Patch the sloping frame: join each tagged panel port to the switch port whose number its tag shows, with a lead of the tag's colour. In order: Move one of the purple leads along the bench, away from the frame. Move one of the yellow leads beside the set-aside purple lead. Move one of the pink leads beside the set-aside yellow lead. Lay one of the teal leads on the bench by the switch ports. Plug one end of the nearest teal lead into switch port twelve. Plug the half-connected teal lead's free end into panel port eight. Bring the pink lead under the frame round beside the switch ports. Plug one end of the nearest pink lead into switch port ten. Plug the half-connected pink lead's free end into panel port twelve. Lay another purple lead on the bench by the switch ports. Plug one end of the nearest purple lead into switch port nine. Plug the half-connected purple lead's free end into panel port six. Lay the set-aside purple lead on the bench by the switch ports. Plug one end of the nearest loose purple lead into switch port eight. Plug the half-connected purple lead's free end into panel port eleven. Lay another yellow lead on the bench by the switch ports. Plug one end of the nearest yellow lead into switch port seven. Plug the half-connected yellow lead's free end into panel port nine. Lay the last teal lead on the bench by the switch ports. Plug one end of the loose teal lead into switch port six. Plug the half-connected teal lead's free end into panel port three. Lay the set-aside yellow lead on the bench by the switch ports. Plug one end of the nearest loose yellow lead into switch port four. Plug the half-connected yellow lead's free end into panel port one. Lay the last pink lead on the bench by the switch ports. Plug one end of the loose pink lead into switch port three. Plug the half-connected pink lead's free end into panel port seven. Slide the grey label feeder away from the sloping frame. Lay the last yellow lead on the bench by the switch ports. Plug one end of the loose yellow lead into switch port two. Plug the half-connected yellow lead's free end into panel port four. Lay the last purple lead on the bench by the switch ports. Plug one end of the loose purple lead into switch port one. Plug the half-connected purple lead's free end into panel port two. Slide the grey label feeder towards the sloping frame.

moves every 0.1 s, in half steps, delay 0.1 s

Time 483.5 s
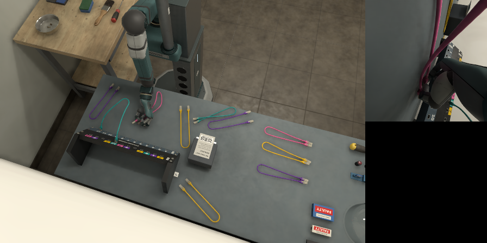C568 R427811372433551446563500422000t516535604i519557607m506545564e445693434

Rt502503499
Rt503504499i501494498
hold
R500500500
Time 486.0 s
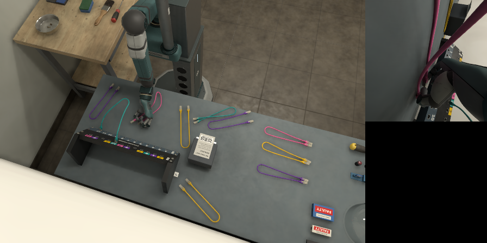C568 R427810372433551446563501422013t517526606i518565608m507543574e444693434

R498472501504500498500
R494462501510502498500t499503499
R487456501516502497500t497505499
R484452503518504496500t496505499
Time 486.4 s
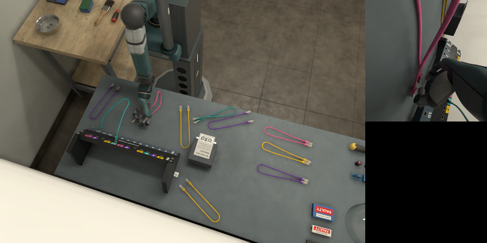C568 R426805372433553448563503422016t521524607i518565608m506543574e445686438

R484452503518504496500
R486458502516504497500
R488468503514502498500
R495482503
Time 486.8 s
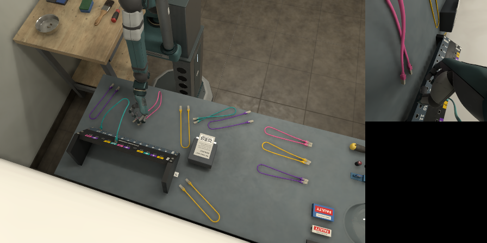C568 R423797373433560456561511422011t518528606i518565608m506543574e445675447

R498492501
hold
hold
hold
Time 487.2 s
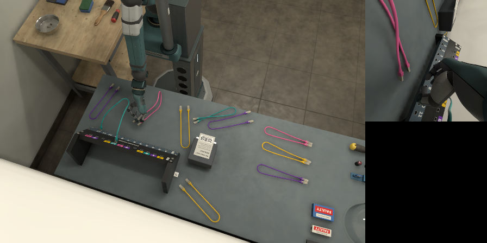C568 R422794373434563459561514422011t517528606i518565608m506543574e445673450

hold
Rt500500501i499500501
Rt501496507i498507509
Rt501482516i497521516
Rt499468516i498534514
Rt499466510i500529507
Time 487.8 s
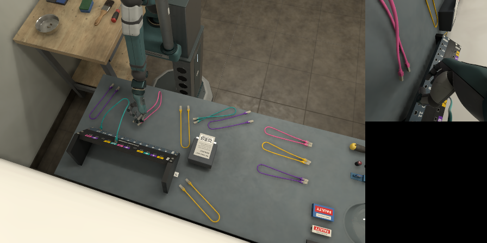C568 R422794373433563459561514422019t518524614i516573618m507543574e445673450

Rt499475502
Rt498488499i500508499
Rt498495499i500504499
hold
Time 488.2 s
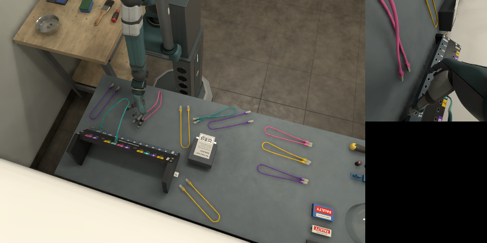C568 R422794373433563459561514422070t516489623i515604624m507543574e445673450

hold
R491500513502502499500
R482500528502506499500
R474500543500508500500
R468500550498510501500
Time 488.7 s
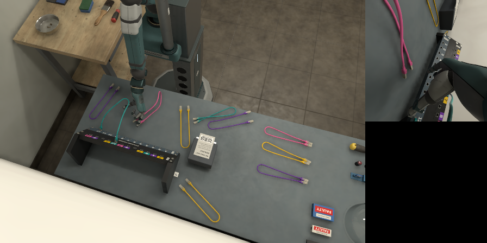C568 R420794377433563462559514420072t515488623i515605624m507543574e444672451

R467500551500510500500
R467500551500510500500
R466500554500512500500
R465498552500512500500
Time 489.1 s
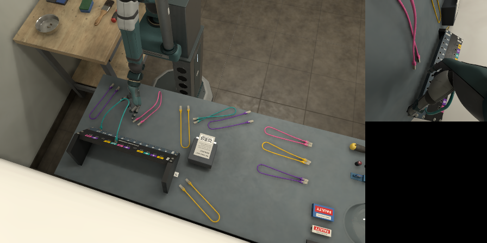C568 R414794388430563466553514416072t515488623i515605624m507543574e441670454

R465498552500512500500
R463500553500512500500t500505502i500490502
R461500554501514497500
R459498553499518494500t500504501i500491501
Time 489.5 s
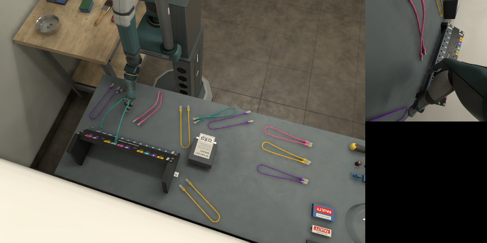C568 R407794397428563471547513413070t515488623i515604624m507543574e438668457

R450498552497530484500t500505501i500495500
R438498551494542474500t500504500i500496500
R425496551491554462500t500505500i500495500
R416494551488564457500i500495500
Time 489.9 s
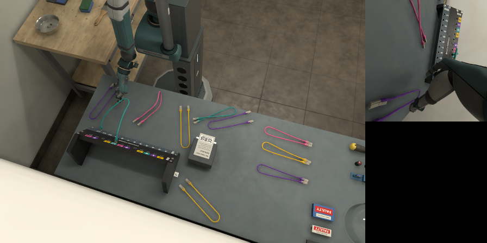C568 R396794409433573487525506403057t515496625i515593626m507543574e433666462

R411494555485570454500t500504500i500496500
R407494557482574453500t500504500i500495500
R406496560481576456500t500504500i500495500
R406496560479574459500t500504500
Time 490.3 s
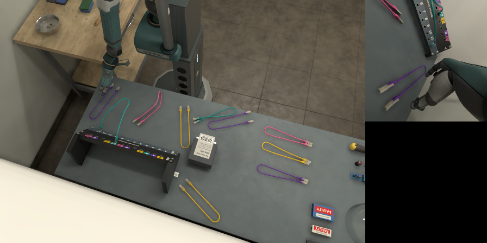C568 R379793421460591505474494404049t516501625i516587626m507543574e427664471

R411496560478572464500t500504500i500495500
R420498555480564467500t500504500i500495500
R434498547484554475500t500504500i500495500
R445500539486544480500t500504500i500495500
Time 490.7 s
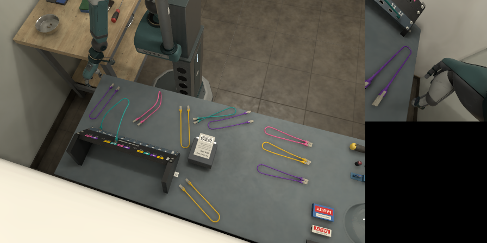C568 R363793432488599504430495428042t516505625i516581626m507543574e420664477

R459500530491532485500t500504500i500495500
R473500522494522492500i500495500
R486500513t500504500i500495500
R494498505499504498500t500504500i500495500
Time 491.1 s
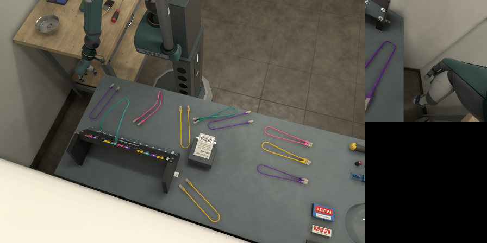C568 R357793436498600499417498444036t515509625i516576626m507543574e416665480

Rt500504500i500495500
Rt500504500i500495500
R501500502t500505500i500495500
Rt500505500i500495500 B499500500
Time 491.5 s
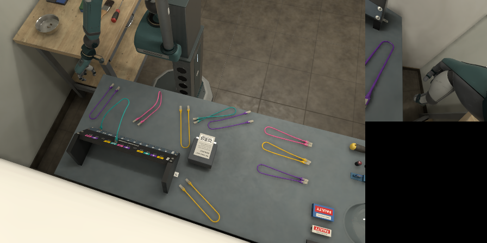C568 R356793437499600499416499446028t515514625i516569626m507543574e416665480

Rt500505500i500495500 B494500500
R500500500t500505500i500495500 B485500501
Rt500506500i500494500 B474500501
Rt500506500i500494500 B465500502
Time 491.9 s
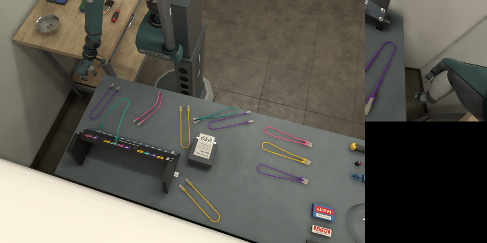C568 R359793435499600499416499446019t516519625i516564626m507543574e419665479

Rt499506500i500494500 B456500502
Rt499506500i500494500 B449500503
Rt500506500i501494500 B442500503
Rt500506500i501494500 B437500503
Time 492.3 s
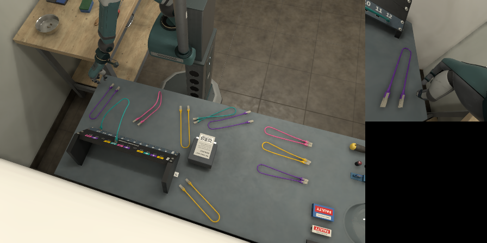C568 R378793429499600499416499445009t515526625i516557626m507543574e435665474

Rt500506499i501495499 B432500503
Rt500506499 B429500503
Rt500506500 B427500504
B428500504
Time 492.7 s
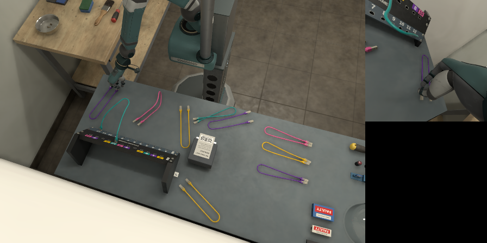C568 R402793420499600499417499445000t515532624i517551625m507543574e461665464

Rt500504500 B429500504
Rt500505500 B431500503
Rt500505500 B436500503
Rt500505500 B441500503
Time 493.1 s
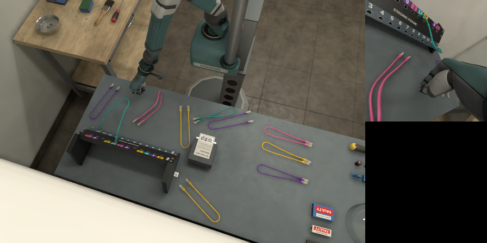C568 R431793410499600499417498444000t515537624i517551625m507543574e490665455

Rt500502499 B448500502
Rt500505498i500496499m500500499 B455500502
Rm500500497 B463500502
B472500502
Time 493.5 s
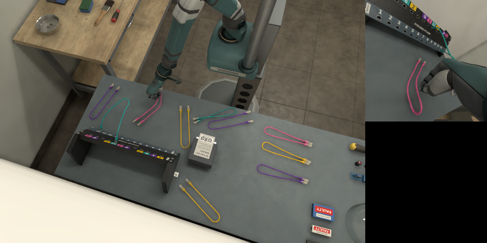C568 R454793402499600499418498443000t515540624i517552626m507543574e511665448

Ri501495499m500500497 B482500501
Rm500500497
hold
Rm500501498
